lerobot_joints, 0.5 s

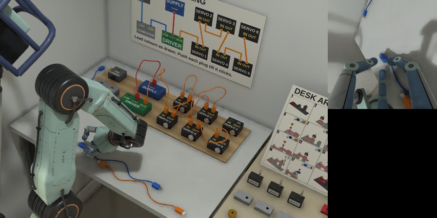R joints 14 -8 141 59 67 35, 269 131 38, 0 78 -63, 0 -63 -78, 27, tips 0 -21 147, 18 11 147, -18 11 147. Torso joints 55. Base. Camera -564 -673 1152, 66 40 -64, 56 -83 5
{"j1.pos": 14.0, "j2.pos": -7.6, "j3.pos": 140.8, "j4.pos": 59.0, "j5.pos": 67.2, "j6.pos": 34.9, "grip.pos": 19, "thumb_x.pos": 0.0, "thumb_y.pos": -21.5, "thumb_z.pos": 146.7, "index_x.pos": 18.3, "index_y.pos": 11.1, "index_z.pos": 146.7, "middle_x.pos": -18.3, "middle_y.pos": 10.9, "middle_z.pos": 146.7, "t1.pos": 55.3, "forward.pos": 0.0, "left.pos": 0.0, "turn_left.pos": 0.0}

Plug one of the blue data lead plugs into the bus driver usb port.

{"j1.pos": 10.3, "j2.pos": -4.3, "j3.pos": 142.2, "j4.pos": 63.7, "j5.pos": 64.9, "j6.pos": 31.5, "grip.pos": 19, "thumb_x.pos": 0.0, "thumb_y.pos": -21.2, "thumb_z.pos": 146.7, "index_x.pos": 18.3, "index_y.pos": 11.1, "index_z.pos": 146.7, "middle_x.pos": -18.3, "middle_y.pos": 10.9, "middle_z.pos": 146.7, "t1.pos": 55.3, "forward.pos": -0.1, "left.pos": 0.1, "turn_left.pos": 0.0}
